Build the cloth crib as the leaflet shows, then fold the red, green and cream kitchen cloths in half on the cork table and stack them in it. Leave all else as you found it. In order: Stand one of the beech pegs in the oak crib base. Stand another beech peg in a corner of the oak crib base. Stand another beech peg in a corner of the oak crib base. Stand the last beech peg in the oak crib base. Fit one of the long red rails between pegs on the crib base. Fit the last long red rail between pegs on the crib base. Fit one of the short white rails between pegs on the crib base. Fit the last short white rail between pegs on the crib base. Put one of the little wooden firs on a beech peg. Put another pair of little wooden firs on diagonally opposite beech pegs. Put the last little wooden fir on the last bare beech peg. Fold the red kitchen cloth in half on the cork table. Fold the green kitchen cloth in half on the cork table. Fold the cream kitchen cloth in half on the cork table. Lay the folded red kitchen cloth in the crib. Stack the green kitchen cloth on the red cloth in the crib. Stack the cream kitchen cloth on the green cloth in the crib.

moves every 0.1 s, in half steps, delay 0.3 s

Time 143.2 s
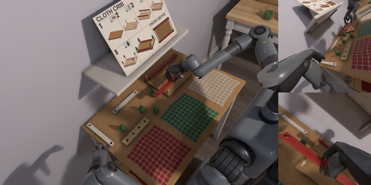C550 R535741467499600500428499569019t517531623i525566624m506566624r487542557e644670462 L441726335496596526515526405096t517513622i529394623m506393625r482393621e514737283

R535506539500500498500e529494491
R524506528
R516502519
R511502511
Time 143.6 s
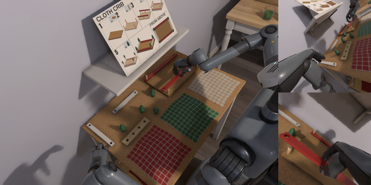C550 R546742477499600499428500570019t517531623i525566624m506566624r487542557e652669461 L441726335496596526515526405096t517513622i529394623m506393625r482393621e514737283

R507502507
hold
hold
hold
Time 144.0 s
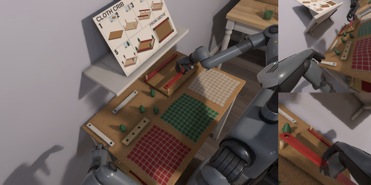C550 R550743482500600499428501570019t517531623i525566624m506566624r487542557e655669460 L441726335496596526515526405096t517513622i529394623m506393625r482393621e514738283

R502498498
hold
R504500496
R505502492t501516495i499491497m500490496r500501500
R505502492502498502500
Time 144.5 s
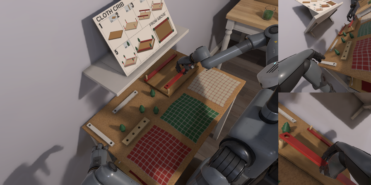C550 R550743482500600499428501570019t517531623i525566624m506566624r487542557e656669460 L441726335496596526515526405096t517513622i529394623m506393625r482393621e514738283

R505500492
R507502493
R505504494
R504506496
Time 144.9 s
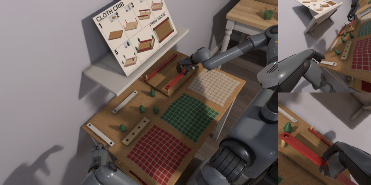C550 R551743480499600500428499569019t517530623i525566624m506566624r486543557e657669459 L441726335496596526515526405096t517513622i529394623m506393625r482393621e514738283

R502508498
R500510500
R500510500
R500508500
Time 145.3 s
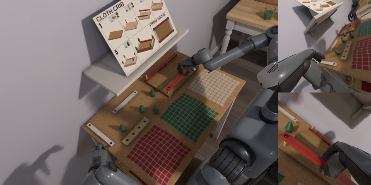C550 R552745479499600500428500569019t517530623i525566624m506566624r486543557e658669459 L441726335496596526515526405096t517513622i529394623m506393625r482393621e514738283

R500506500
hold
hold
R500500500
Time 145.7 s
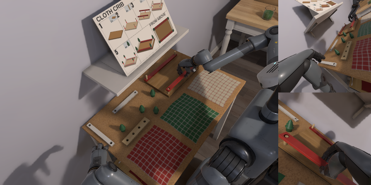C550 R552747479499600500428500569019t517530623i525566624m506566624r486543557e657670460 L441726335496596526515526405096t517513622i529394623m506393625r482393621e514738283

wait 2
R500502500
R500506500
R502510500
R502512500
R500514500
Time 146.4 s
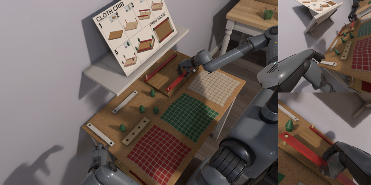C550 R552747479499600500428500569019t517530623i525566624m506566624r486543557e657670460 L441726335496596526515526405096t517513622i529394623m506393625r482393621e514738283

R498514498
R500514498
R500516500
R500516502
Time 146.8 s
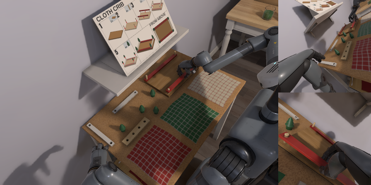C550 R552750479499600500428500569019t517530623i525566624m506566624r486543557e657672460 L441726335496596526515526405096t517513622i529394623m506393625r482393621e514738283

R500514500
R502510500
R500508500
R500506500
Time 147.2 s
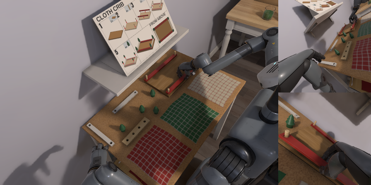C550 R552753479499600500428500569019t517530623i525566624m506566624r486543557e656673461 L441726335496596526515526405096t517513622i529394623m506393625r482393621e514738283

hold
hold
hold
hold
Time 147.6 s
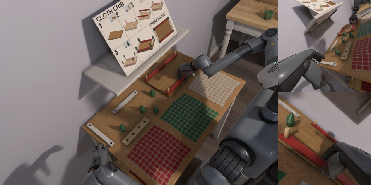C550 R552755479499600500428500569019t517530623i525565624m506565624r486543557e655674461 L441726335496596526515526405096t517513622i529394623m506393625r482393621e514738283

Rt501508498i500496499m500495499
Rt500499500i500499500m500499500
Ri500501500m500501500
Rt500499500i500502500m500502500
Rt500499500i500502500m500502500
Rt500498500i500503500m500503500
Rt500491500i501509500m500508500r500499504
Ri501510500m500508500r500499505
Ri501510500r500499505
Ri501506500m500504500r500499505
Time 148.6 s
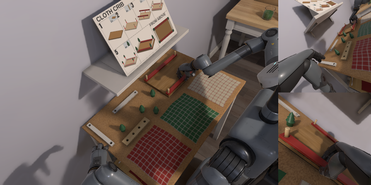C550 R552755479499600500428500569025t516527623i526569624m506569624r486543557e655674461 L441726334496596526515526405096t517513622i529394623m506393625r482393621e514738283

Ri500500501m500503501r500499504
R500498500i500496501r500499504
Rt500499501
Ri500496500
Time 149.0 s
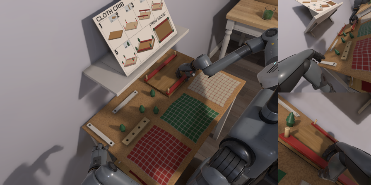C550 R552755479499600500428500569042t516519623i527580624m506576624r487541564e655674461 L441726335496596526515526405096t517513622i529394623m506393625r482393621e514738283

Rm500499500
Ri500499500
Rm500498500
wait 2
R500484500
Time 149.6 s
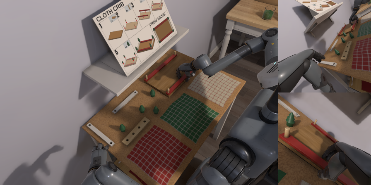C550 R552755479499600500428500569041t516518624i526575625m506576625r487540567e655674461 L441726335496596526515526405096t517513622i529394623m506393625r482393621e514738283

R498466498
R489452491
R478452482e488476499
R455460466502498502500
R435472449504496502500
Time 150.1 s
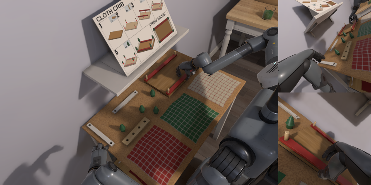C550 R552750479499600500428500569040t516518624i526575625m506576625r487540567e656673460 L441726335496596526515526405096t517513622i529394623m506393625r482393621e514738283

R427480440504496502500
R424480438502496502500
R430488434502498502500e422504507
R434494431e422502503
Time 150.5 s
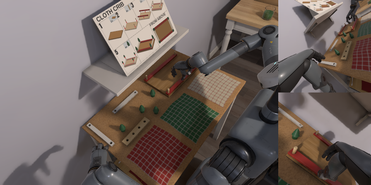C550 R541743471498600502427498568040t516518624i526575625m506576625r487540567e650670461 L441726335496596526515526405096t517513622i529394623m506393625r482393621e514738283

R436498427502500502500e422502499
R434498427
R434498427500500504500
R436500429500500504500
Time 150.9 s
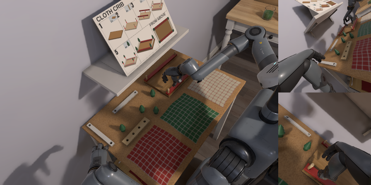C550 R526740456497600503426496567040t516518624i526575625m506576625r487540567e633671463 L441726335496596526515526405096t517513622i529394623m506393625r482393621e514738283

R447500440e432504482
R458498451502500502500
R471498466
R482500477
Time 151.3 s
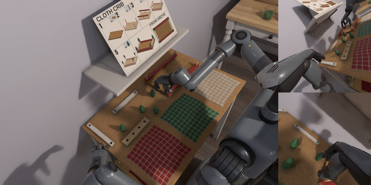C550 R512740441495600504426494567040t516518624i526575625m506576625r487540567e616673461 L441726335496596526515526405096t517513622i529394623m506393625r482393621e514738283

R491500487
R496500494
R498500498
R498500498
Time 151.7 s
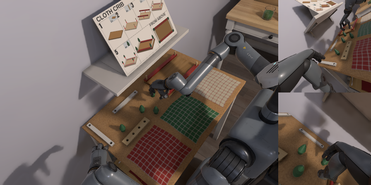C550 R506740435495600505426493567040t516518624i526575625m506576625r487540567e606674458 L441726334496596526515526405096t517513622i529394623m506393625r482393621e514738283

hold
hold
hold
B504500500
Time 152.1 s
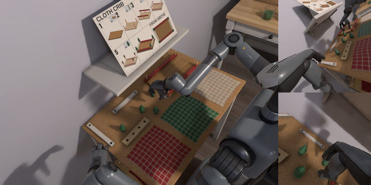C550 R505740434495600505426493567040t516518624i526575625m506576625r487540567e605674457 L441726335496596526515526405096t517513622i529394623m506393625r482393621e514738283

B516500500
B529500500
B533500501
B525500501
hold
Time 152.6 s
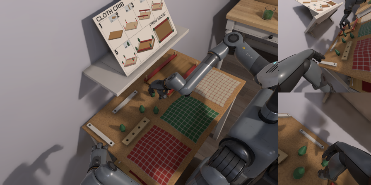C550 R503739436494600505426492567040t516518624i526575625m506576625r487540567e601674462 L439726337495596526515527405096t517513622i529394623m506393625r482393621e510738287

hold
hold
hold
hold
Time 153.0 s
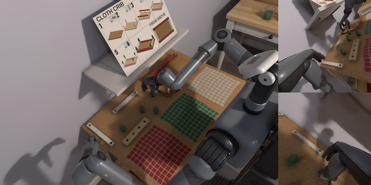C550 R495741444495600504426494567040t516518624i526575625m506576625r487540567e596674466 L431727344496597525515526405096t517513622i529394623m506393625r482393621e505738292

hold
hold
hold
hold
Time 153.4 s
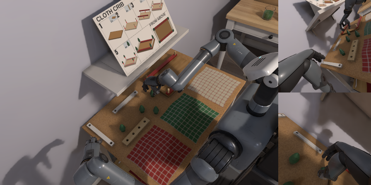C550 R496740443495600505426493567040t516518624i526575625m506576625r487540567e596674466 L432727343496597526515526405096t517513622i529394623m506393625r482393621e505738292

hold
R488502499
R476502496
R459504493502500502500
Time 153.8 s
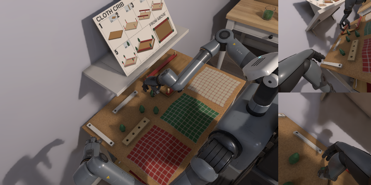C550 R496740443495600505426493567040t516518624i526575625m506576625r487540567e596674466 L432726343496596526515526405096t517513622i529394623m506393625r482393621e505738292

R447508494
R437510493502500504500
R433508492502500504500
R431508490502502504500e447512462
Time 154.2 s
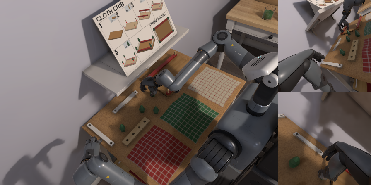C550 R490741442494600505426492567040t516518624i526575625m506576625r487540567e590676463 L432726343496596526515526405096t517513622i529394623m506393625r482393621e505738292

R431510492502502504500e446512458
R429514496500500502500
R432522502498500498500
R437530509494500495500
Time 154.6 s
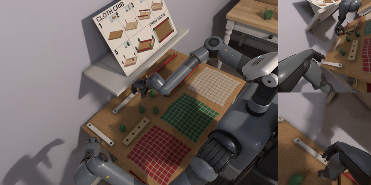C550 R477743441493600506427491567040t516518624i526575625m506576625r487540567e581678457 L432726343496596526515526405096t517513622i529394623m506393625r482393621e505738292

R441534513491500493500
R457534510493500493500
R472530506494500495500
R486524505496500496500
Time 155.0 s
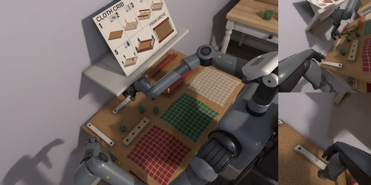C550 R461748441496600504427495568040t516518624i526575625m506576625r487540567e568685444 L432726343496596526515526405096t517513622i529394623m506393625r482393621e505737292

R496520502498500498500
R500514500
R500508500
R500502502500500500500
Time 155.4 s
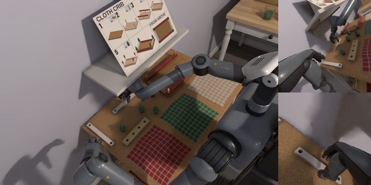C550 R456754442501600499427501568040t516518624i526575625m506576625r487540567e564689438 L432726343496596526515526405096t517513622i529394623m506393625r482393621e505737292

hold
hold
hold
R500502500
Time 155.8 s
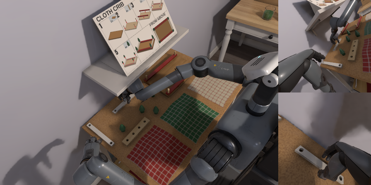C550 R456756443501600499427502568040t516518624i526575625m506576625r487540567e564691437 L432726343496596526515526405096t517513622i529394623m506393625r482393621e505737292

R500506500
R500512500
R500514500
R500512502
R500508502
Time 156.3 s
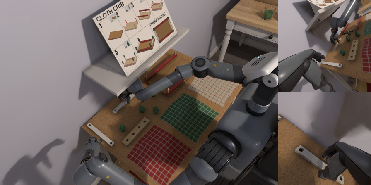C550 R456757443501600499427502568040t516518624i526575625m506576625r487540567e563691437 L432726343496596526515526405096t517513622i529394623m506393625r482393621e505737292

R500506500
hold
R502502500
hold
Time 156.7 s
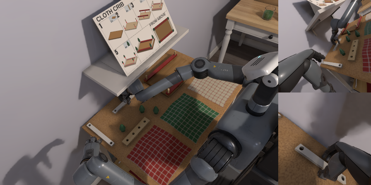C550 R456759443501600499427502568040t516518624i526575625m506576625r487540567e563693436 L432726343496596526515526405096t517513622i529394623m506393625r482393621e505737292

hold
hold
Rt500506500i499493500m500494500
Rt500512500i499489500m500488500
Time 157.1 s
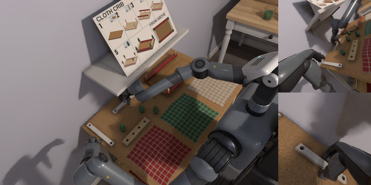C550 R456760443501600499427502568040t516518624i526575625m506576625r487540567e563693437 L432726343496596526515526405096t517513622i529394623m506393625r482393621e505737292

R500500500t501504499i500497499m500498499
Rt501511497i499494498m500495498r500500498
Rt502517495i499491497m500492497r500500497
Rt502521494i499488497m500489497r500500497
Rt502518495r500500497
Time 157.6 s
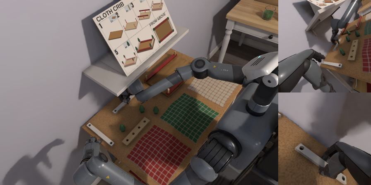C550 R456760443501600499427502568025t517526624i525568625m506569624r487540567e563693437 L432726343496596526515526405096t517513622i529394623m506393625r482393621e505737292

Rr500500497
Rr500500497
Rr500500497
hold
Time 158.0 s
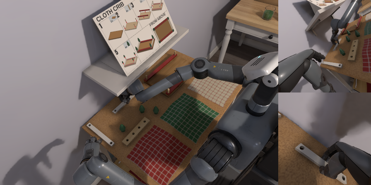C550 R456760443501600499427502568019t517530623i525565624m506566624r487541562e563693437 L432726343496596526515526405096t517513622i529394623m506393625r482393621e505737292

Rr500501497
hold
hold
Rr500501499
